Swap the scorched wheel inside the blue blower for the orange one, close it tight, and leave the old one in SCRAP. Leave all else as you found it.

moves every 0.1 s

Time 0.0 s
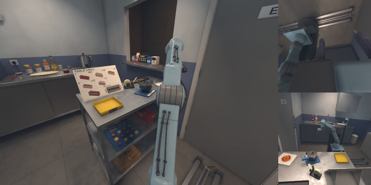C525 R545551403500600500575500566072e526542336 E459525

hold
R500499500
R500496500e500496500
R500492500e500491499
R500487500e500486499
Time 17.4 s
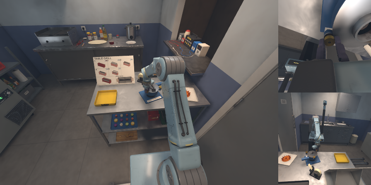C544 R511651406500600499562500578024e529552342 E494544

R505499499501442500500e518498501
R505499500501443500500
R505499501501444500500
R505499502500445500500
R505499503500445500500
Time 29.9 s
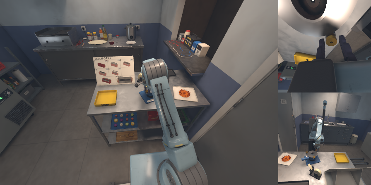C544 R511651412500600500555500417034e513557342 E494544

R507500503500557500500
R508500501500557500500
R507500500500557501500
R507500498500557501500
R508500496500558500500
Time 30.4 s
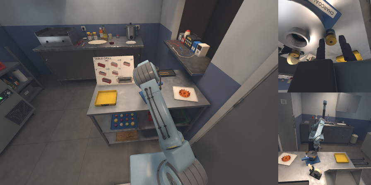C544 R515650412500600500452500413034e503561341 E494544

R506501495499557500500
R505501495500557500500
R504500493500556500500
R502500492500558500500
R501500494500548500500
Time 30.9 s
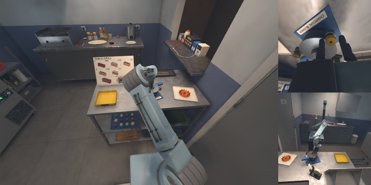C544 R517650409500600500400500501034e492566339 E494544

R500501496500535500485
R498500497500520500500
R497500499500507500500
hold
hold
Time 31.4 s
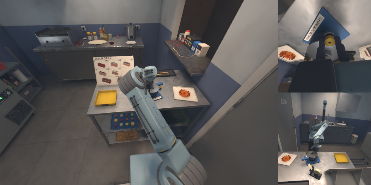C544 R516650408500600500404500526024e488569338 E494544

R500500501500490500493
R500500503500476500504
R500500504500461500500
R499500505500449500500
R498499506500444500500
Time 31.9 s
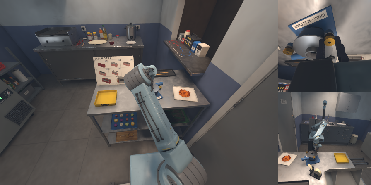C544 R516650410500600500408500462024e494565339 E494544

R497499505500441500500
R496499505500442500500
R495499504500443500500
R494499502501442500500
R494499501500441500500
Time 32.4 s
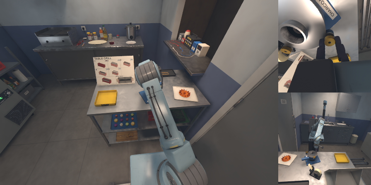C544 R513650412500600500493500400024e505559341 E494544

R494499500500441500500
R494499499500442500500
R495499497500442500500
R495498496500442500500
R496498496500443500500
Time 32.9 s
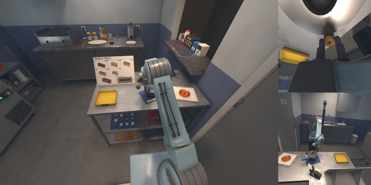C544 R510650410500600499586500449024e515556342 E494544

R497498495501443500500
R499498495501442500500
R500498495500443500500
R501498495500442500500
R502498495501443500500
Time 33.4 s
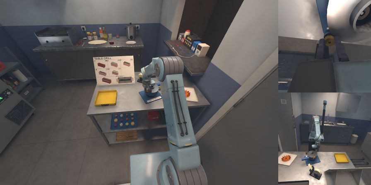C544 R511650407500600499584500554024e526553342 E494544

R503498496501442500500
R504498497500442499500
R505498498501443499500
R505498499501444500500
R505498501500443500500
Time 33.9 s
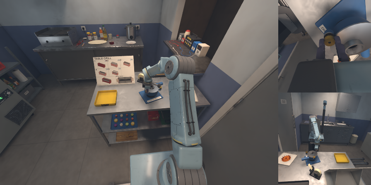C544 R513650406500600499491501600024e538553343 E494544

R505498502500445500500
R504497503501446500500
R504497504500446500500
R503497504500450500500
R502497504500458500500
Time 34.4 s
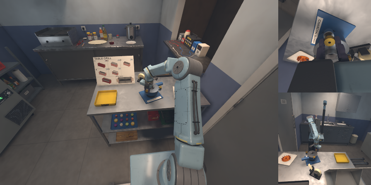C544 R516649407500600500412500548024e547556345 E494544

R501501503500470500500
R501502501500485500500
hold
R500500500
hold
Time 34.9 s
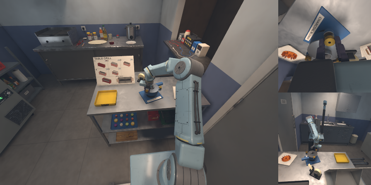C544 R516650408500600500404500529024e549557345 E494544

R500496500500503500500
R500487499500509501500
R501480499500516501500
R506480498500522500500
R512486496500529500500
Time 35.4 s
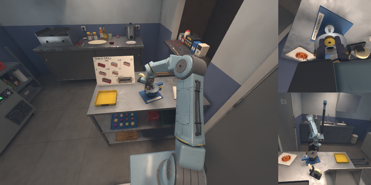C544 R518642407500600500416500555024e548553342 E494544

R521493493500539500500
R527501491500547500500
R529508490500550500500
R527513491500552500500
R521516493500551500500
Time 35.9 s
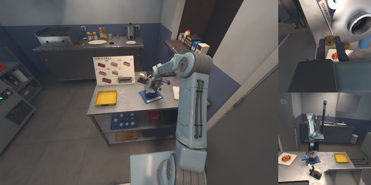C544 R532645403500600500492500600024e549547337 E494544

R516518494500551500500
R514521495500551500500
R514524495500552500500
R514526496500552500500
R514527495500551500500
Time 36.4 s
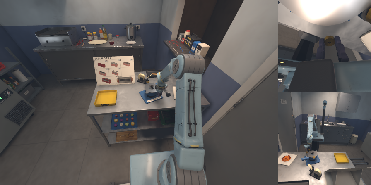C544 R540658400500600500579500562024e545550340 E494544

R515528495500552500500
R514527496500550500500
R512526496500549500500
R510524497501540500500
R506523498500522500500
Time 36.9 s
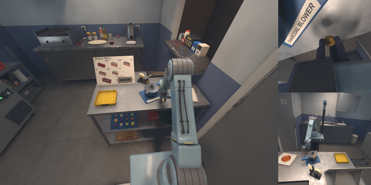C544 R546672398500600500598500483024e540557346 E494544

R503520499500507500500
R501514500500502500500
R500507499
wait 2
R500500500
R500501500
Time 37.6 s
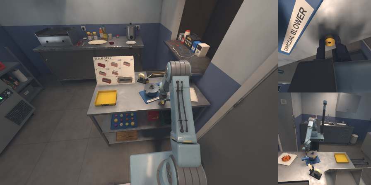C544 R547677397500600500598500479024e540561349 E494544

R500503500
R500504500
R500500500
hold
hold
hold
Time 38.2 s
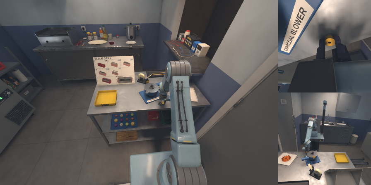C544 R547677397500600500598500479024e540561349 E494544

hold
hold
R499500500500500500510
hold
R500500500
hold
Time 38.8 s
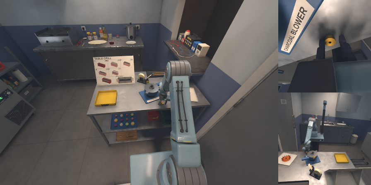C544 R547677397500600500598500479034e540561349 E494544

R499492501
R497477501
R496466504500511500500
R494464508500532500500
R492465513500547500500
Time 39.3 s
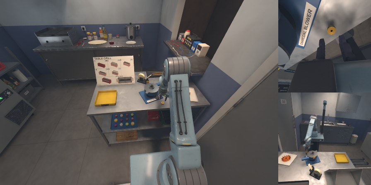C544 R544663400500600500586500450034e535554344 E494544

R491466515500551500500
R491467516500553501500
R491469516500553501500
R492471516500554500500
R492475515500553500500
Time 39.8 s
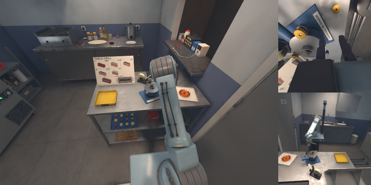C544 R540645409500600500503500400034e521553341 E494544

R488480520500553500500
R483484530500553500500
R480491536500553500500
R481497534500552500500
R483500530501550501500
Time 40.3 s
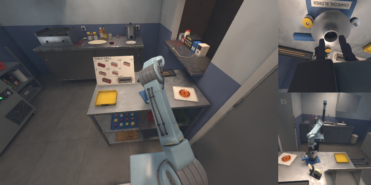C544 R530639425500600499418500443034e510567348 E494544

R483501529501550501500
R485502529500548500500
R487502526500542500500
R488501523501537500500
R491505519501531500500
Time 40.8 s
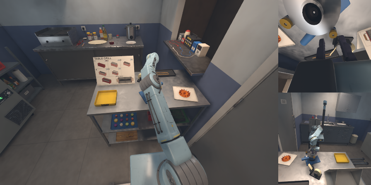C544 R522639439500600500402500521034e512586357 E494544

R495513513500520500500
R499513507500510500500
R500506503
hold
hold
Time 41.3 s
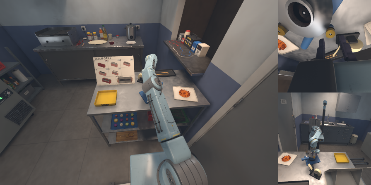C544 R521643442500600500406500534034e515593360 E494544

hold
hold
R499509500500501500500
R499517500500502500500
R499520500
R500515500501501500485
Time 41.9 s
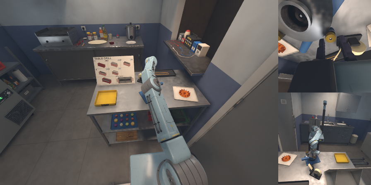C544 R521649442500600500407500536034e514595360 E494544

R498509501
R497502501500500500500
R499501501
R499501501500498500500
R500501501500491500500
